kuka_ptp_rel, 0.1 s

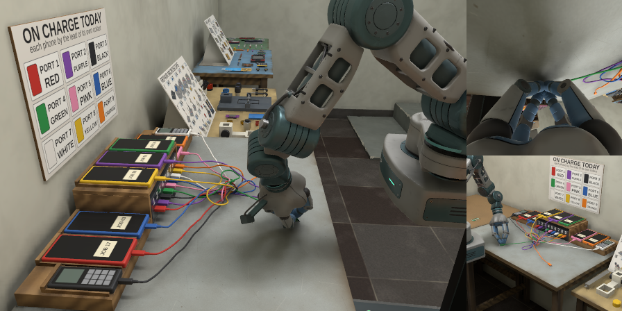R joints -76 58 47 111 35 41 90, 387 93 28, -23 -53 -81, 5 -84 54, 0, tips 0 -9 159, 9 0 159, 0 8 158, -11 0 158. Torso joints 597. Base. Camera 433 862 530, 11 -90 -42, -99 -12 0

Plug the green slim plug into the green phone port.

PTP_REL {A1 1.09, A2 -0.58, A3 0.29, A4 -0.80, A5 0.39, A6 0.09, A7 -1.38}
